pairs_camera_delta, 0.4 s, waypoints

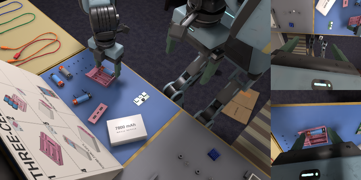R -100 -78 762, -3 60 80, 84 45 -31, 76. L 123 -66 499, -4 60 80, -57 -67 47, 110. Camera 595, 4 -60 -80

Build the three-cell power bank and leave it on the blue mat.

R: position x=-24 y=-11 z=-25 rotation rx=-0.1 ry=+0.9 rz=+1.2 | L: position x=+0 y=+0 z=+0
